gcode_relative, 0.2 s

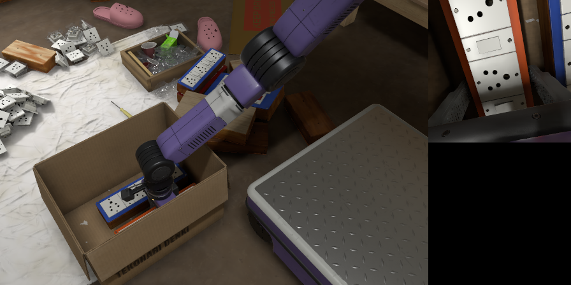R 502 424 32, 0 1 -100, 100 0 0, 88. Camera -4 648 1006, 51 -39 -77, -60 -80 1

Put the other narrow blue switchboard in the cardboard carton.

G91 G1 X0.2 Y0.3 Z6.7
